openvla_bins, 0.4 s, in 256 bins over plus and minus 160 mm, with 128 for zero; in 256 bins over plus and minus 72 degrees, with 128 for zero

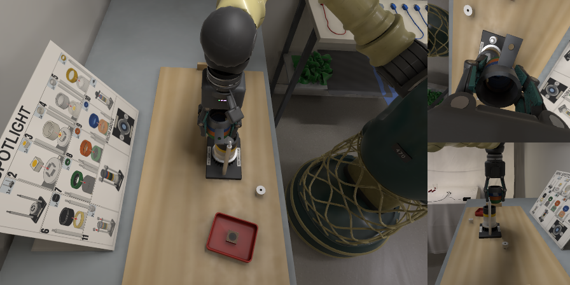R 11 -42 582, -5 52 85, -100 -4 -4, 55. Camera 655, 5 -52 -85

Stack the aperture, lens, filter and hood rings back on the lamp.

134 128 129 128 128 128 95
